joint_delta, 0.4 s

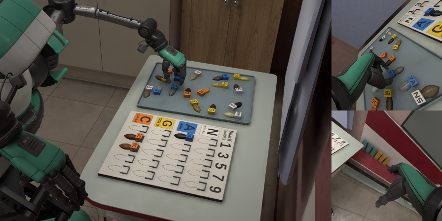R joints 142 82 -74 113 -84 104 -148, 420 -350 329, 0 0 -100, 100 0 0, 96, tips 15 -12 123, 21 106 124, 4 106 125, -13 107 122, -28 104 102. L joints 96 109 -85 115 90 -45 1, 459 477 36, 5 0 -100, -99 9 -5, 16, tips 15 -25 124, 15 -69 125, 6 -44 74, -9 -41 66, -21 -40 60. Torso joints 137. Base. Camera 752 -830 950, -19 76 -62, 97 26 2

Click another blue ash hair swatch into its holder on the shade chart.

L488497486504485526511492t500495500i500506500m500500500r500500500l500500500 B500500500
